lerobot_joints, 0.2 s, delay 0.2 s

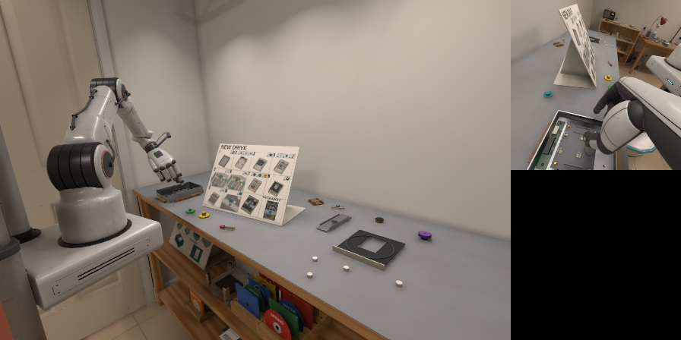R joints -44 50 71 -64 108 139, 595 301 88, 34 -14 -93, -40 -91 -1, 30, tips 21 31 177, 22 102 178, 9 62 105, -14 57 94, -30 56 85. Torso joints 517. Base. Camera -228 -714 419, 81 54 -23, 54 -84 -7
{"j1.pos": -43.9, "j2.pos": 50.1, "j3.pos": 70.9, "j4.pos": -64.4, "j5.pos": 108.3, "j6.pos": 139.0, "grip.pos": 22, "thumb_x.pos": 21.3, "thumb_y.pos": 30.7, "thumb_z.pos": 176.6, "index_x.pos": 21.6, "index_y.pos": 102.4, "index_z.pos": 178.0, "middle_x.pos": 8.8, "middle_y.pos": 61.6, "middle_z.pos": 104.9, "ring_x.pos": -13.8, "ring_y.pos": 56.9, "ring_z.pos": 94.0, "little_x.pos": -30.4, "little_y.pos": 55.8, "little_z.pos": 84.8, "t1.pos": 517.5, "forward.pos": 0.0, "left.pos": 0.0, "turn_left.pos": 0.0}

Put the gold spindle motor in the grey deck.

{"j1.pos": -43.9, "j2.pos": 50.3, "j3.pos": 70.6, "j4.pos": -64.3, "j5.pos": 108.3, "j6.pos": 139.0, "grip.pos": 22, "thumb_x.pos": 21.1, "thumb_y.pos": 30.9, "thumb_z.pos": 176.6, "index_x.pos": 21.5, "index_y.pos": 101.9, "index_z.pos": 178.3, "middle_x.pos": 8.7, "middle_y.pos": 61.9, "middle_z.pos": 104.5, "ring_x.pos": -13.8, "ring_y.pos": 56.9, "ring_z.pos": 94.1, "little_x.pos": -30.1, "little_y.pos": 55.8, "little_z.pos": 84.9, "t1.pos": 517.5, "forward.pos": -65.7, "left.pos": -75.6, "turn_left.pos": 0.1}
